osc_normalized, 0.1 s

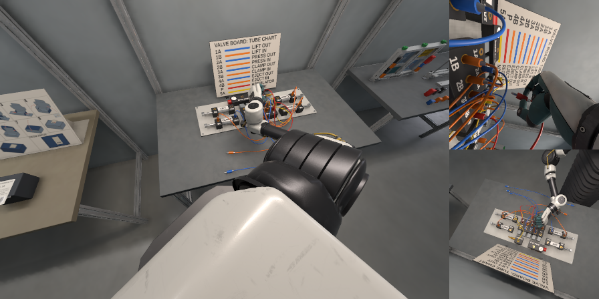R 345 -644 160, -12 -91 -39, 96 -20 18, 2, tips 18 34 106, 19 57 107, 7 45 62, -10 43 56, -22 42 51. Base. Head -45 60. Camera 38 -53 695, 35 -35 -87, -71 -71 0

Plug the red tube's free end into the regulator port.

[0.134, -0.048, -0.003, 0.049, 0.011, -0.015, 1.00, 0.000, 0.007, -0.007, 0.003, -0.006, -0.007, 0.000, 0.000, 0.000, 0.000, 0.000, 0.000, 0.000, 0.000, 0.000, 0.000, 0.000, 0.000, 0.000, 0.000]
